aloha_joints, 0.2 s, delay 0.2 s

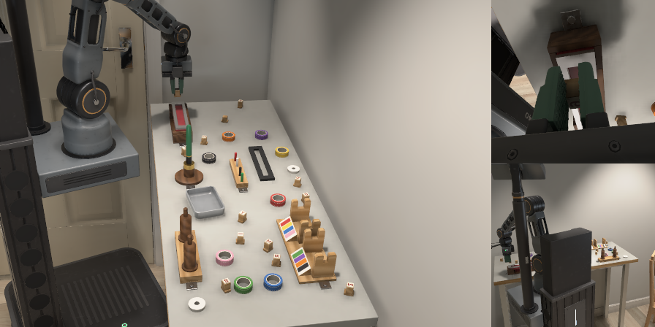R joints -17 5 127 0 48 -55, 385 101 951, 1 0 -100, 95 -31 0, 14. Torso joints 462. Base. Camera -271 -1518 1729, 43 74 -52, 88 -47 5
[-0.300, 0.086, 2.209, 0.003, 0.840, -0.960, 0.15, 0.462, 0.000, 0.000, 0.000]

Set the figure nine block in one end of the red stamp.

[-0.285, 0.098, 2.223, 0.005, 0.816, -0.977, 0.00, 0.462, 0.000, 0.000, 0.000]
